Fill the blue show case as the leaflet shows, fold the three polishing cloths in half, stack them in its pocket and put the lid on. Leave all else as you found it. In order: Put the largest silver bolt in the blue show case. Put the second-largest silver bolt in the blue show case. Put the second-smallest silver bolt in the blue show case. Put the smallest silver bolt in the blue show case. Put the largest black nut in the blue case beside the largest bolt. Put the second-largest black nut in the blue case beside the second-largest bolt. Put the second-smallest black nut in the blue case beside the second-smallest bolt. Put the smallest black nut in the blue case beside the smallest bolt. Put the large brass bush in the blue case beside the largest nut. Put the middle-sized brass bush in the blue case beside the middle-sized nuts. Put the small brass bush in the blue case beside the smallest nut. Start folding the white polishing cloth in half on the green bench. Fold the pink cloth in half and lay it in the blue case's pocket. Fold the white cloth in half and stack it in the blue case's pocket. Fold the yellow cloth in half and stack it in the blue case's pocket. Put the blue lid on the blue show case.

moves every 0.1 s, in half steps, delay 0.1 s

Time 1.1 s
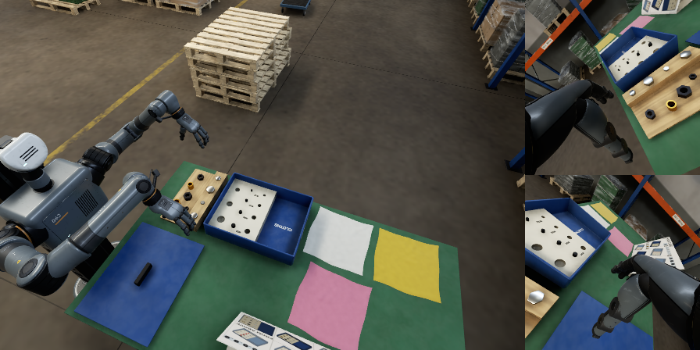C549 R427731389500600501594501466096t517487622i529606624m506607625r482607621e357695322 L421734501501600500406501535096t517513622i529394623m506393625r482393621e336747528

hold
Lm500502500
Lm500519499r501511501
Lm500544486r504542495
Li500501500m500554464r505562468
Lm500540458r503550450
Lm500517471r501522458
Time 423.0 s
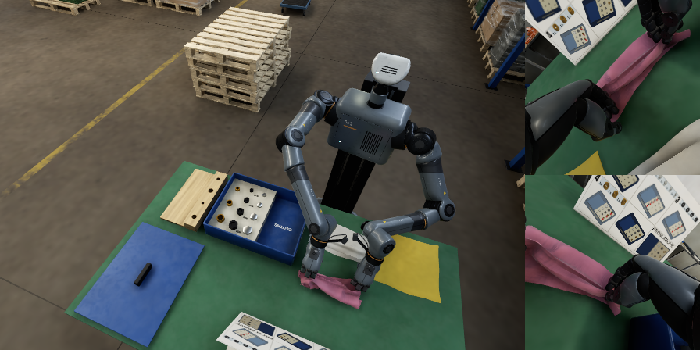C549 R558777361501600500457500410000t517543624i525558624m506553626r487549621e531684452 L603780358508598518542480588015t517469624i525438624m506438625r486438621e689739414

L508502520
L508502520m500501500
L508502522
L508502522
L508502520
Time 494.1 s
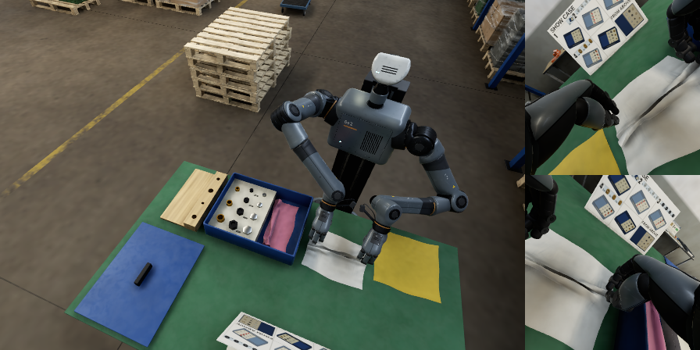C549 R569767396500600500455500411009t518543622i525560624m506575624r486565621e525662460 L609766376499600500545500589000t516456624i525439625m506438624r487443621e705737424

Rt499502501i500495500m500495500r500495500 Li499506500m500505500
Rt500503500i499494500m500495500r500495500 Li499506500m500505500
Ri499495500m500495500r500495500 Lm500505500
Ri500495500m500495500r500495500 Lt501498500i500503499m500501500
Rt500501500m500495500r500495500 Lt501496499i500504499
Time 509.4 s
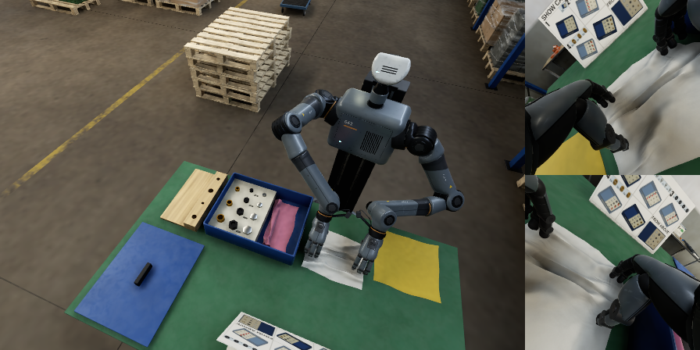C549 R567779390501600502458502409071t517504624i528590625m506591625r484590621e527671456 L609777376500600501542499591072t516496624i528408625m506407624r483406621e705740428

R492494482510498496500t500506500i500496500m500495500r500495500 L490494478510498496500i499509500m500505500r501510500
R492492480510500496500t500502500m500501500 L490492478510500496500i500503500m500505500r500504500
R492492478510500496500t500506500i500498500m500500499 L490490476510500496500i500499500m500501500r500503500
R494492476512498494500t500501500m500497500 L490492476510498494500t501494500i500501500m500502500
R494492478512498494500t500504500m500498500 L490492476510498494500t501500500i500501500
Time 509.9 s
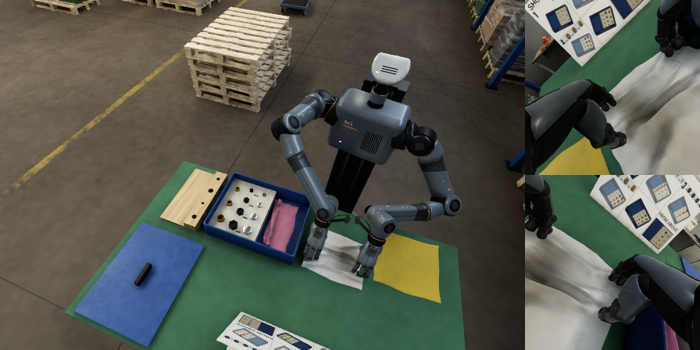C549 R566777385505599512459513410056t517512624i527583625m506585624r484583621e526672456 L606775370504599511541488590057t517489624i527416625m506416624r484416621e699740422

R492494478510498494500t500510499i500495499m500496500 L490492476510498496500t500494500i500505500m500503500
R492492478510498496500t500499500i500499500m500499500 L490492476510498496500t500502500i500501500m500501500
R494492480510498496500i500501500 L492490478510500496500
R494494482508500496500 L492490480508500496500
R496494484506500496500 L492494482506498496500
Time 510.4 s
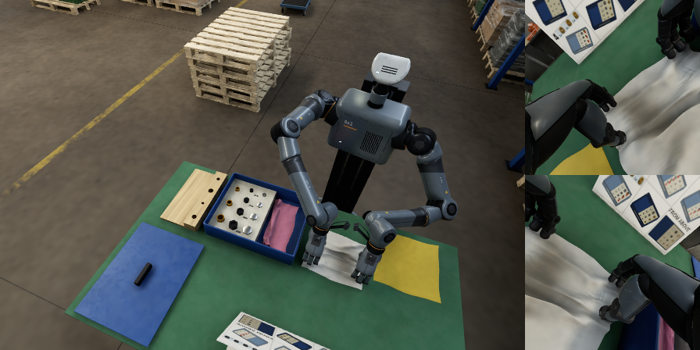C549 R564775379509597522462524411053t517513624i527581625m506581624r484583621e526677456 L604773364508597521540478589053t517487624i527419625m506418625r484417621e691738415

R496496488506498496500 L494496486506498496500
R496498492 L496496490504500498500
hold
R500498500500500500500
L500500502500500500500
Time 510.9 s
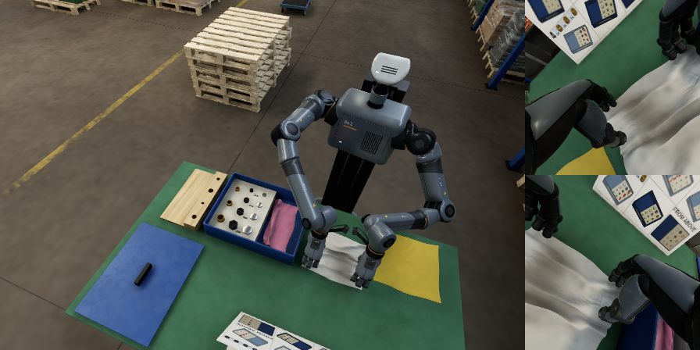C549 R563774377511596525463528411054t517512624i527582625m506582624r484583621e526679455 L602772361510596524538473588054t517488624i527418625m506418625r484417621e687737412

R500500500
hold
R500504500 L500504498
R500508498 L500508498
R500512498 L500512498
R500514500 L498514498502500500500
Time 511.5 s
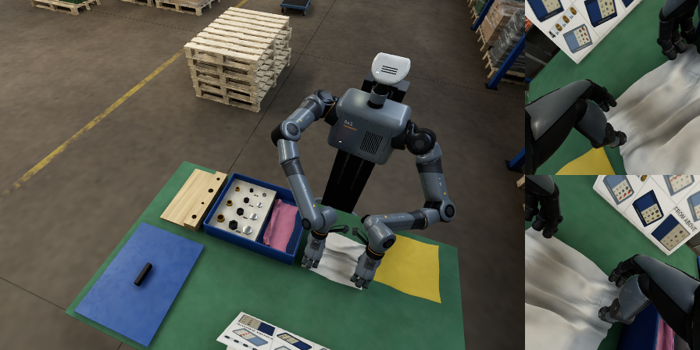C549 R563775377511596525463528411054t517512624i527582625m506582624r484583621e527680455 L602773361510596525538473588054t517488624i527418625m506418625r484417621e687737412

R498514498 L498514498
R498512498500502500500 L500512498
R500512498 L500512498
R500510498 L500512498
R500508500 L500510498
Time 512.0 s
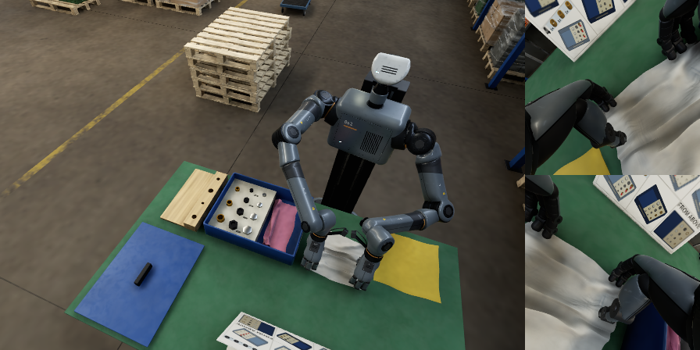C549 R563778376511596526462528412054t517512624i527582625m506582624r484583621e528682454 L602777360510596526538472588054t517488624i527418625m506418625r484417621e686738412

R500508500 L500506498
hold
hold
hold
L500502502
R500502500 L500504502
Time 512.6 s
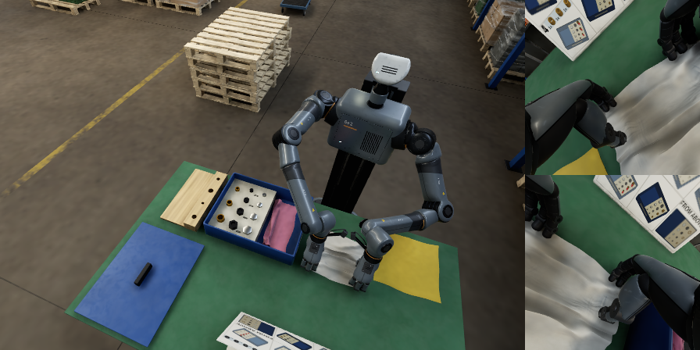C549 R563780376511596526462528412054t517512624i527582625m506582624r484583621e528683454 L602778360510596525538473588054t517488624i527418625m506418625r484417621e686738412

L500504502
R500502502 L500504502
R502502502 L500504502
R502504502
L500506502
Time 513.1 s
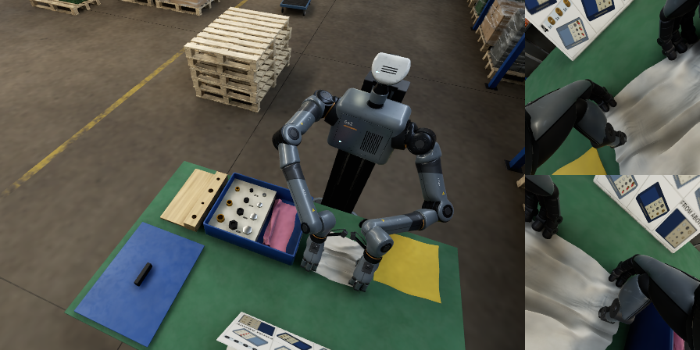C549 R563780376511596525462528412054t517512624i527582625m506582624r484583621e528684454 L602779360510596525538473588054t517488624i527418625m506418625r484417621e686739413

hold
Li500500499
Ri500499500
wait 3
R500504500 L500504498i500500501
R498504496 L498504496
R498504494 L498504492i500499501
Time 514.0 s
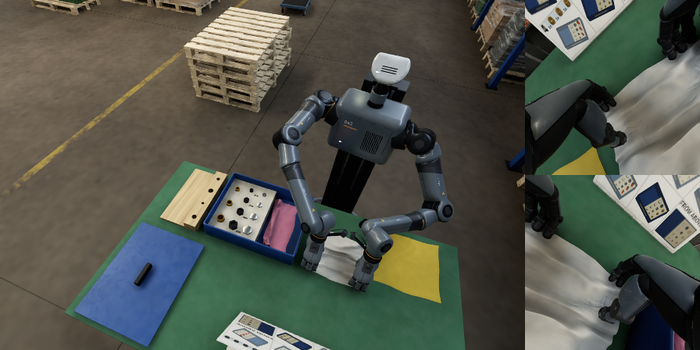C549 R563780376511596525462527412054t517511624i527582624m506582624r484583621e528684454 L602779360510596525538473588053t517488624i527419624m506418624r484417621e686739413

R496506490 L496506488
R496506488 L496508484i500496500
R494506484i500504501 L494508482
R494506482m500502501 L494508478i501493501m500498501
R494508482i501506501 L494508478i501491501m500497501
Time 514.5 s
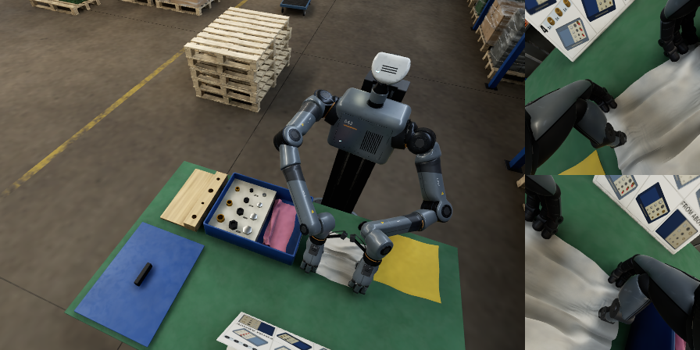C549 R562781374511596525462528412051t517511624i526577624m506580624r484583621e529686453 L601779358510596525539473588050t517488624i526423624m506420624r484417621e684738411

R492508482i501508501m500503501 L494510478i501490501m500496501
R492508482i501510501 L494510478i501488500m500495501
R490510480i501511500m500504501 L494512476i501487500
R490512480i501511500 L492512476i501487500m500495501
R490512480i501512499m500505500 L492512476i501486500m500494501
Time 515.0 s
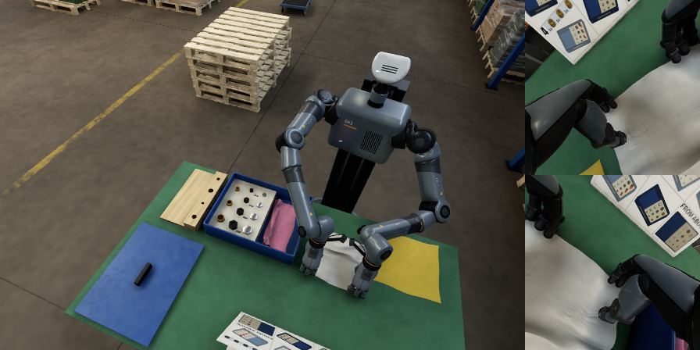C549 R561781370511596525462527412051t517511624i526577625m506580625r484583621e531688452 L599779353510596525539473588050t517488624i526423625m506420624r484417621e681737409

R490512478i501513500 L492512474i501485500
R490512478i501513500 L494514474m500494501
R490512480i501514500m500505501 L494514476502498498500i501485500m500494501
R490512480i501514500m500505501 L494514476i502484499m500493500
R490512482i501515500 L494514478i502484499
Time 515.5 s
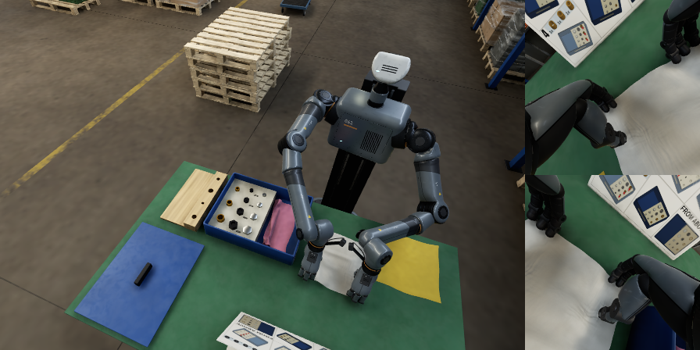C549 R560781367511596525462527411053t517511624i526579624m506582624r484583621e533691451 L598779349510596525538473588052t517488624i526421625m506419625r484417621e678736408

R492512484 L496514480i502484499
R492512486i501514499 L496514482i502484499
Ri501514499 Lm500495501
Ri501514499 Li501485499m500496501
Li501485500
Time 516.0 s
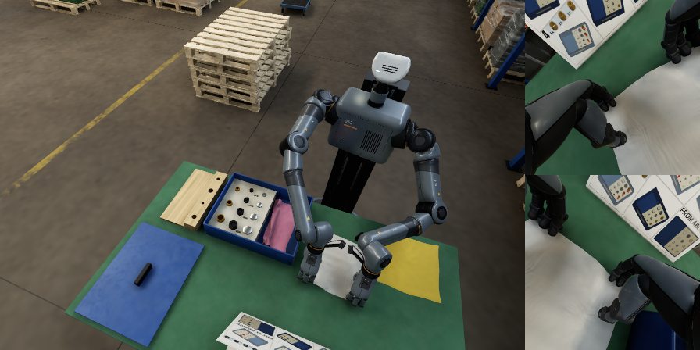C549 R559781364511596525462527411055t517511624i527582624m506583624r484583621e535692450 L597779346510596525538473588054t517488624i527419624m506417624r484417621e676735406

Rm500503501
hold
R496512494i501512500 L500512492m500497501
R496510494 L500510494m500498501
R496506496i501511500m500502501 L500508494
R496504498 L500506494m500499501
R496502498i501509500m500501500 L500502496i501489499m500500501
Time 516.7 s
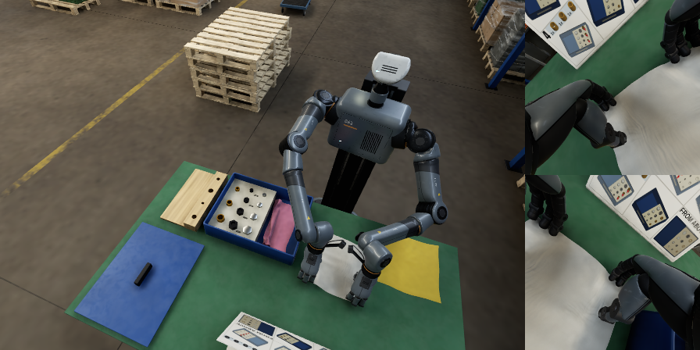C549 R559780364511596525462527411057t517511624i527585625m506584625r484583621e534691450 L597779346510596525538473588057t517488624i527415625m506415625r484417621e676735406

R498498500i501507500 L500498500i501491499m500501500
R498498500i500504499m500499499 Li501494499
Ri500500499m500498499 Li500499500m500502499
Ri500497500 Li500501500m500502499
Ri499493500m500499500 Li500503500
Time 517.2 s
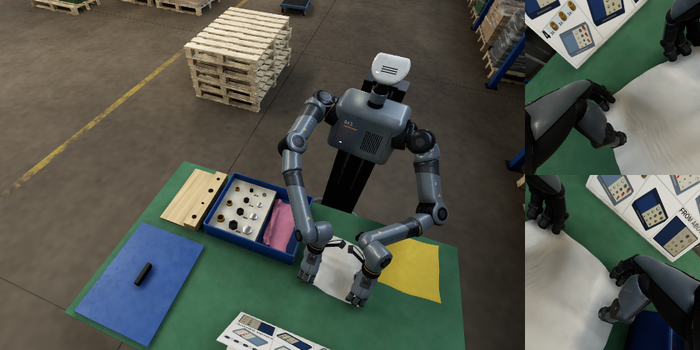C549 R559780364511596525462528412060t517511624i528591624m506583625r484583621e534690451 L597778346510596526538472588060t517488624i528409624m506416625r484417621e676735406

Ri499493500 Li500504500
Ri499494500 Li499506500
R500500502t500502500i500498500m500497500r500497500 L502500502t500498500i500502500m500503500r500503500
R502498506498500500500t500508500i499494500m500492500r501492500 L504498506498500502500t500493500i499507500m500508500r501508500
R504494512496500502500t500512500i499489500m500488500r501488500 L504494510496502502500t500489500i499512500m500512500r501512500
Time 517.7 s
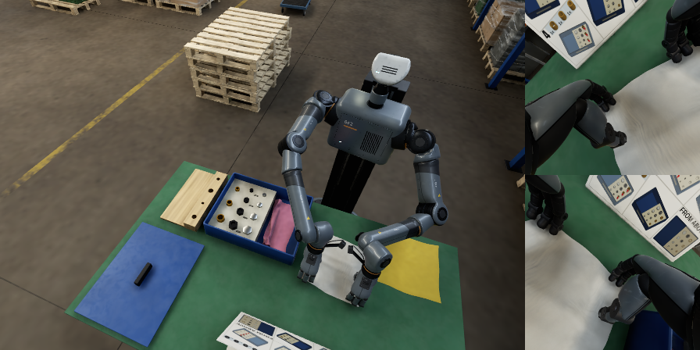C549 R559780365511596526462528412054t517511624i527582625m506582625r484582621e534690451 L597778346510596526538472588056t517488624i527414624m506418625r484418621e676735406

R506492516494502504500t500501500i500498500m500499500r500495500 L506492514494502502500t500490500i499512500m500505500r500505500
R510492520494502502500t500504500i500497500m500499500r500496500 L508494518492502504500t500497500i499510500m500505500r500505499
R510492524492500502500t500501500i500498500m500497500 L510492522490502504500t500498500i500504500
R510492526492502504500t500504500i500495500r500497500 L510492524490502504500t500499499i500500501m500501500r500502500
R510492526492502504500t500504500i500495500 L510492524490502504500t500493498i500502499m500502499
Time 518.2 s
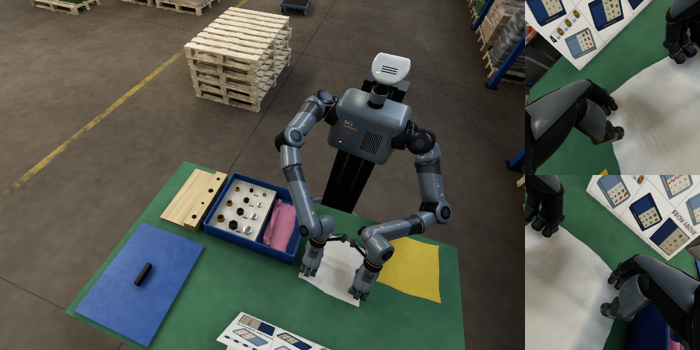C549 R561778369509598520461522411038t517520624i526575625m506574625r485572621e530684453 L599776350508598519540479589033t517478624i526429624m506429625r485429621e682737410

R512494526492502504500t500506499m500499499 L512494526490502506500t500498500i500501500m500501500
R512496528490502504500t500501500m500499500 L512496526492502506500t500495499i500504499m500502499
R512496528490502506500 L510498526492504504500t501491498i500506499m500503499
R510500528492502506500t500499500 L510502528490504504500t500503500i500500501m500499500
R512502528492502504500 L510506528490502504500t499506501i500498501m500498501
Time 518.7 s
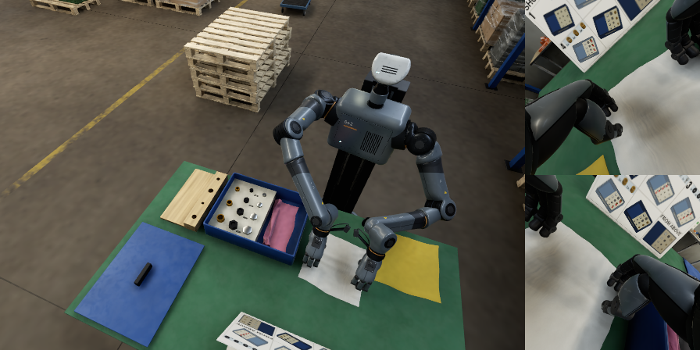C549 R564776376505599510458512410030t517524623i526570625m506570625r485570621e528676454 L602775357503599509543490590022t517471622i525432624m506432624r485429621e691739415

R510506526492502504500 L510506524492502504500
R510506524492502504500 L508506522494502504500
R508506522494502504500 L506506520494500504500
R506504518494500504500 L506506516496500502500
R506504514496500502500 L504504514496502502500
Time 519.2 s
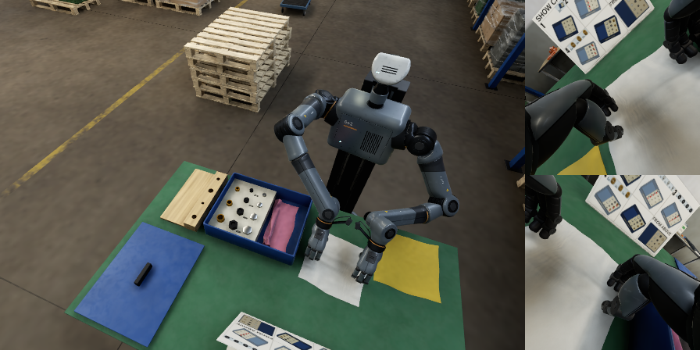C549 R566778383502600503456503410030t517524623i526570625m506570625r485570621e529672454 L604776363500600501544499590030t517476623i526430625m506430624r485429621e697741422

R504504510 L504502510
L502502504
R500502502500500500500
hold
hold
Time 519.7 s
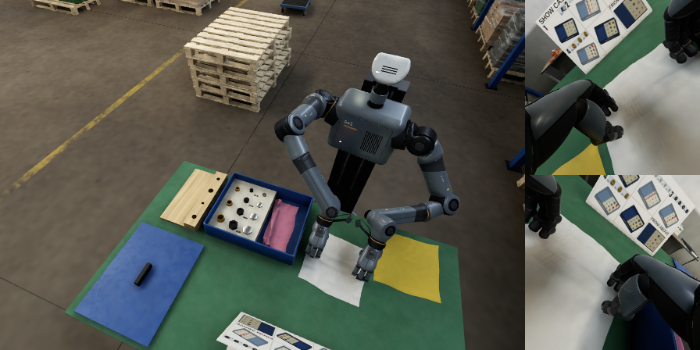C549 R567778385501600501456501410030t517524623i526570625m506570625r485570621e529671454 L605777365499600500545501589030t517476623i526430625m506430624r485429621e699741424

R502502498 L500502500
R504504498498502502500 L502504498498500500500
R504506496 L502506496
R502506496 L502508494
R502508496 L500508496
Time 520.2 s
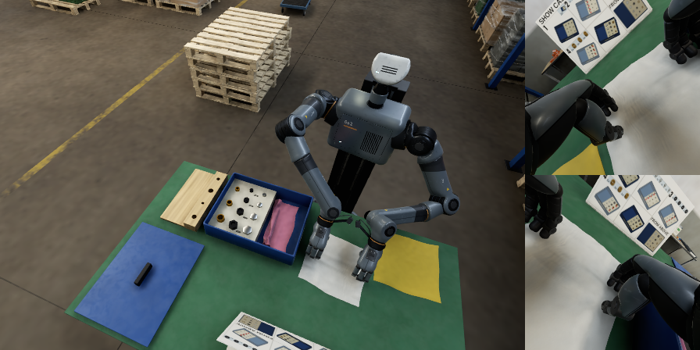C549 R568779385500600500455500411030t517524623i526570625m506570625r485570621e530672454 L605778364499600499545502589030t517476623i526430625m506430624r485429621e699741424

R502508496498502500500 L500508496
R502508498 L500508498
R502508500 L500506500
R500506500 L500506500
R498504500 L500506500500502500500
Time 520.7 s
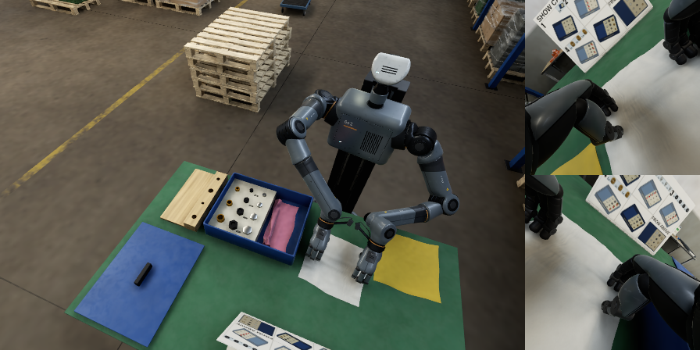C549 R568782384500600499455499411030t517524623i526570625m506570625r485570621e531674453 L605780364499600499545502589030t517476623i526430625m506430624r485429621e699742424

hold
R500502500
hold
hold
hold
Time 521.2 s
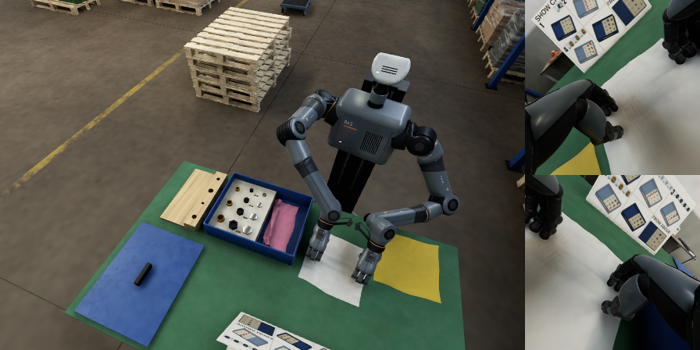C549 R568782384500600499454499411030t517524623i526570625m506570625r485570621e531675453 L605781363499600499546502589030t517476623i526430625m506430624r485429621e699742424

R500502500 L500502500
L500504500
R500504500 L500506502
R500504500 L500506502
R500506502 L500506500500500500500
L500508500
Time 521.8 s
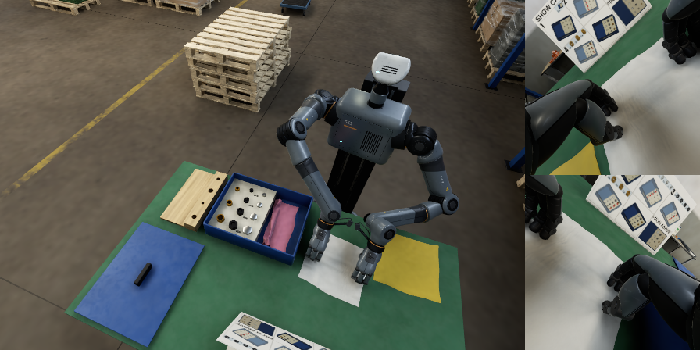C549 R568783384500600499454499411030t517524623i526570625m506570625r485570621e531675452 L605781363499600498546502589030t516476623i526430625m506430625r485429621e699742425

Rt500499501
Lt501500501i500499500
hold
Rt500498501 Lt501501501
L500508500
Rt500497500
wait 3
Rt501497501 Lt501502500
hold
R500504500502500500500 L500506500
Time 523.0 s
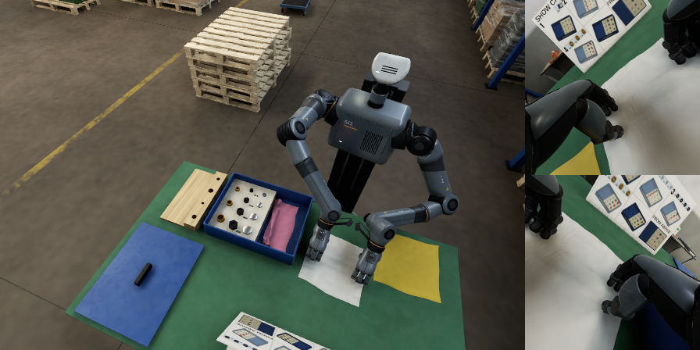C549 R568783384500600499454499411029t517524623i526570625m506570625r485570621e531675452 L605781364499600498546502589030t517476624i526430625m506430625r485429621e699742424

R500506500t500496501 L500506500502500500500
hold
Li500501500
hold
R500504502 L500508500
Rt500497500
R500506500
Rt500496500
L500506502
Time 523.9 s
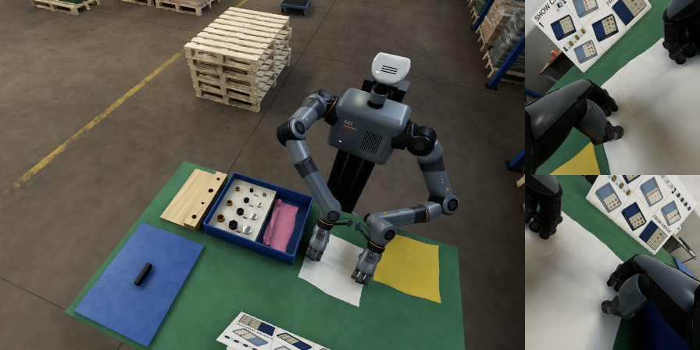C549 R568783384500600500454500411030t517523624i526570625m506570625r485570621e531675452 L605781363499600499546501589030t517477623i526430625m506430624r485429621e699742424

Rt500497500 Lt502502501
Li500499500
hold
Rt500501500i500498500m500497500r500498500 Lt501498500i500503500m500503500r500503500
Rt500504500i500495500m500495500r500496500 Lt500495500i500505500m500505500r500505500
R500506502m500495500r500496500 Lt500494500i500505500m500505500r500505500
Rt500504500i500495500m500495500r500496500 Li499506500m500505500r500505500
Rt500504500i499495500m500495500r500496500 Lt501493499i499506500m500505500r500505500
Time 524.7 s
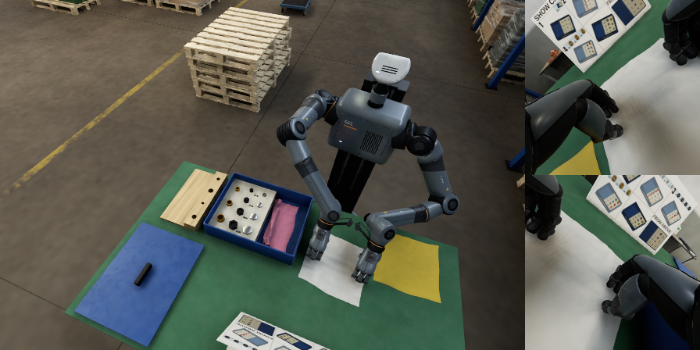C549 R568783384500600500454500411024t517525623i525566625m506565625r486566621e531675452 L605781364499600499546501589023t516474624i525435625m506435625r486434621e699742424

Rt500504500i499495500m500495500r500496500 Lt501492499i499506500m500505500r500505500
Rt500505500i499493500m500494500r500496500 Li499506499m500505500r500506500
Rt500506500i499493500m500494500r500496500 Lt500494500i499507500m500505500r501506500
Rt500507500i499494499m500494500r500496500 L502508500t500496500i499507500m500505500r501506500
Rt500506500i500498499m500494500r500496500 L502508502502500498500t500495500i500501499m500505500r501506500
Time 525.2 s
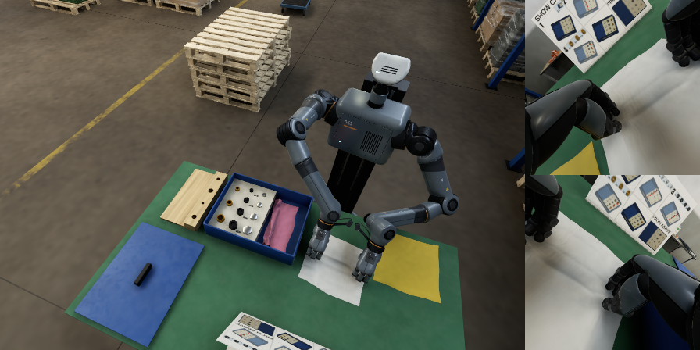C549 R568782383500600499454499411013t517530624i525561626m506556625r486560621e531675452 L605781363498600499546502589008t517467624i525441626m506443625r487443621e699742424

R500506504t500506500m500494500r500496500 Lt500494500m500505500r501506500
R500506502t500507500m500494500r500496500 Lt500494500m500505500r501506499
Rt500507499r500495500 Lt500494500m500506500r500505499
Rm500497499r500495500 Lt500493499m500503499
Rt501508498i500495499m500498499r501494500 Lt500494499r500499500
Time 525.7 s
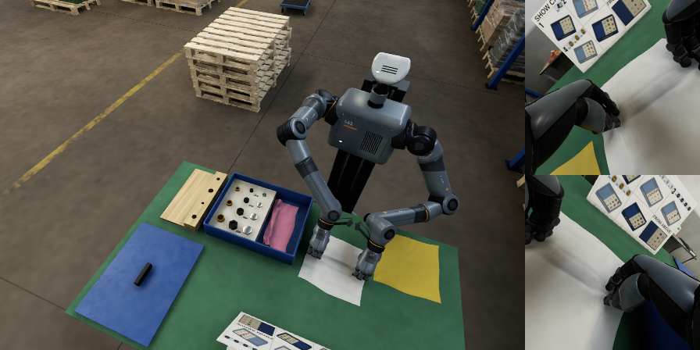C549 R568783384500600500454500411003t516535625i525560625m506548625r487553621e531675452 L605781364499600499546501589000t517459624i525441624m506449626r487452621e699742424

Rt501512496i499493498m500497498 L502508500t500494498i500503499m500503498r500499500
Rt502516495i499492497m500496498 L502508500t501492496i500505498m500505498
Lt501489495i499506498m500505498r500501500
hold
Lt501491497
hold
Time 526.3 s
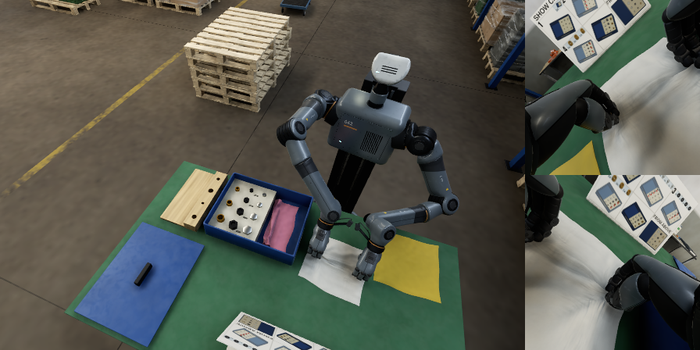C549 R568783384500600500454500411000t517541623i524556624m506547624r487548621e531675452 L605781364499600499546501589000t517454623i524444624m506451624r487452621e699742424

L502508500
R500506500
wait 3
R498504500 L502506500
R498502500 L502504500
R498498498 L502500500
R500496498 L502498500
R500496500 L500496500
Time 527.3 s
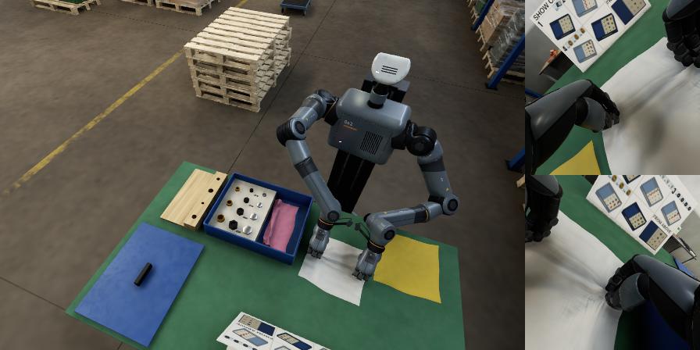C549 R568783384500600500454500411000t517541623i524556624m506547624r487548621e531675453 L605781364499600500546501589000t518454623i524444624m506450624r487452621e699742424

R500496502
R500496500 L500496500
R500498500
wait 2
Rt501509497 Lr500499500
Rt500502499i500499500m500504500r500506501 Lt500501499i500498500m500495500r499492502
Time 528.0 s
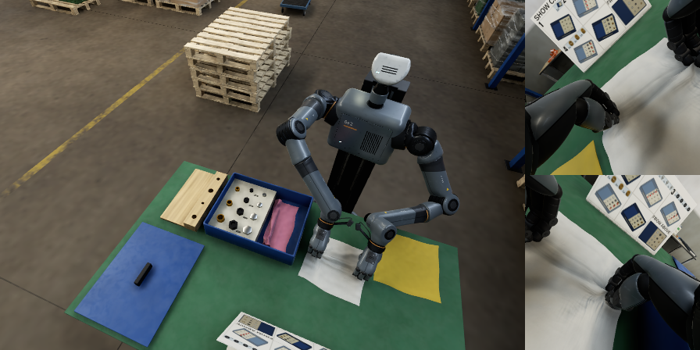C549 R568782384500600500454500411000t517541623i524556624m506547624r487548621e531674453 L605781364499600500546501589000t518454623i524444624m506450624r487452621e699742424

Rt500490500i501509501m500519503r498517502 L498500500t499519501i501486501m500482501r498483502
Rt500481501i501515501m500520502r498520501 Lt499529501i502482501m500471502r498475500
Rt500481501m500519500r499513499 Lt499528501i502481501m500480500r498480500
Ri501508500m500510498r499508499 Lt500517500m500487499r499490499
R500500500r499505499 Lr499492499
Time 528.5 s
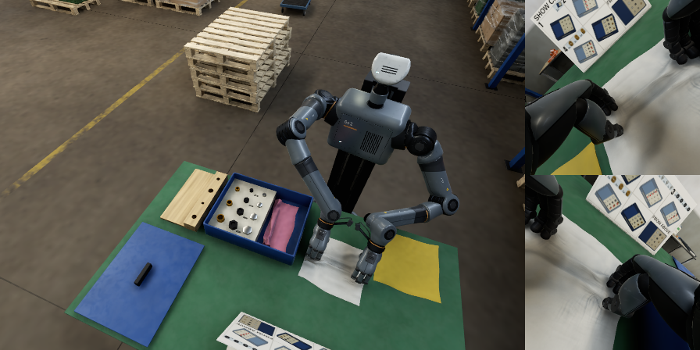C549 R568782384500600500454500411026t517526624i526569625m506567626r486567622e531674453 L605781363499600500546501589037t517479624i526426625m506425626r485428622e699742424

Rt499497500
R500500500r500502500
hold
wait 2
R500500498 L500498500
hold
